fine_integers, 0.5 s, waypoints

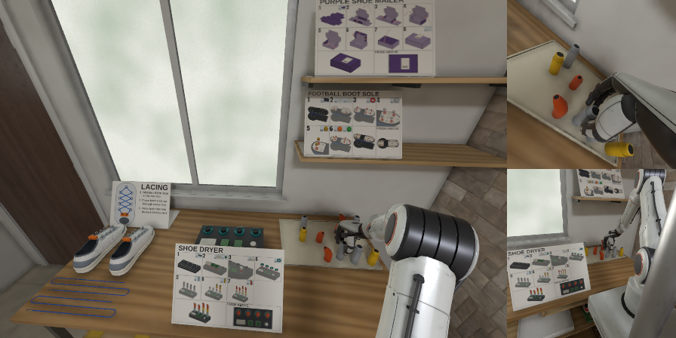R 702 -231 93, 0 0 -100, 100 7 0, 45, tips 22 33 177, 34 99 178, 9 100 178, -14 57 94, -30 56 85. Base. Camera 33 162 854, 89 7 -46, 8 -100 0
70177,-23100,9264,21392,22995,-45,4493,2163,3314,17685,3382,9899,17811,882,9973,17771,-1400,5726,9387,-3047,5591,8475,0,0,0

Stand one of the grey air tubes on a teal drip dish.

70156,-22948,9262,21454,23030,-26,3458,2163,3913,17685,3382,9400,17811,882,9473,17771,-1390,5710,9337,-2954,5518,8493,36,-70,3
